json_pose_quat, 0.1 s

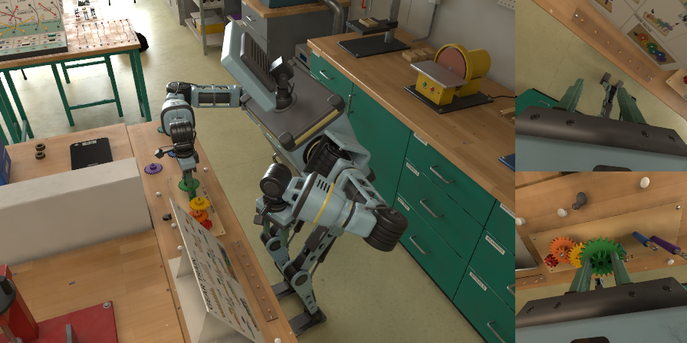R 468 -49 131, 0 1 -100, -6 -100 -1, 33. L 345 383 194, -1 0 -100, 31 -95 0, 60. Base. Camera 777 1168 1131, -34 -71 -62, -90 44 -1
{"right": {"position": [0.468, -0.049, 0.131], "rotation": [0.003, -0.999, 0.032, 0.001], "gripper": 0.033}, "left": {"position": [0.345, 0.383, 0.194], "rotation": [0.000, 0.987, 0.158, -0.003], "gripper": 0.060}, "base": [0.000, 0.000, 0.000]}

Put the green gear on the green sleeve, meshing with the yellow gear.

{"right": {"position": [0.468, -0.047, 0.118], "rotation": [0.005, -0.999, 0.032, 0.000], "gripper": 0.022}, "left": {"position": [0.345, 0.383, 0.195], "rotation": [0.000, 0.988, 0.158, -0.002]}}
